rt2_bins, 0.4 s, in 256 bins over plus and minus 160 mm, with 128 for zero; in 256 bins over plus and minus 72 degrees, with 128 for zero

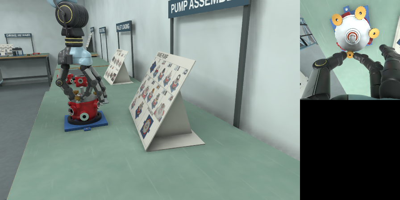R 467 -222 129, -5 2 -100, 91 -41 -6, 16, tips 0 -21 175, 30 94 176, 0 18 176, -30 95 176. Base. Camera 378 -1063 338, 40 87 -28, 91 -42 -2

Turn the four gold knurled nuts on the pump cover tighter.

0 127 128 128 128 128 102 253 128 128 128 128 128 128 128 128 128 128 128 128 128 128 128
